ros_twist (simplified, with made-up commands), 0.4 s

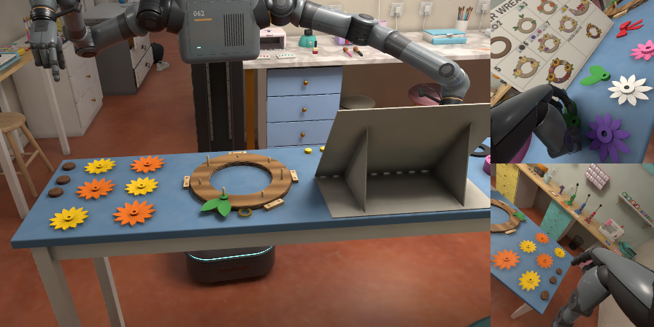R 360 -488 281, 0 0 -100, 100 0 0, 71, tips 17 -13 122, 29 105 124, 6 44 75, -13 40 67. L 554 607 10, 1 -1 -100, -86 52 -1, 12, tips 17 -27 108, 26 -66 109, 6 -44 75, -13 -40 66. Base. Camera 1541 -133 603, -86 13 -49, 16 99 -2

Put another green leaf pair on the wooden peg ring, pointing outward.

right_twist: {linear: {x: 0.000, y: 0.000, z: 0.000}, angular: {x: 0.00, y: 0.00, z: 0.00}}
right_gripper: {position: 0.071}
right_thumb: {thumb_x: 0.000, thumb_y: 0.000, thumb_z: 0.000}
right_index: {index_x: 0.000, index_y: 0.000, index_z: 0.000}
right_middle: {middle_x: 0.000, middle_y: 0.000, middle_z: 0.000}
right_ring: {ring_x: 0.000, ring_y: 0.000, ring_z: 0.000}
left_twist: {linear: {x: 0.001, y: -0.001, z: -0.020}, angular: {x: 0.00, y: 0.00, z: 0.00}}
left_gripper: {position: 0.012}
left_thumb: {thumb_x: 0.000, thumb_y: 0.000, thumb_z: 0.000}
left_index: {index_x: 0.000, index_y: 0.000, index_z: 0.000}
left_middle: {middle_x: 0.000, middle_y: 0.000, middle_z: 0.000}
left_ring: {ring_x: 0.000, ring_y: 0.000, ring_z: 0.000}
cmd_vel: {linear: {x: 0.000, y: 0.000}, angular: {z: 0.000}}
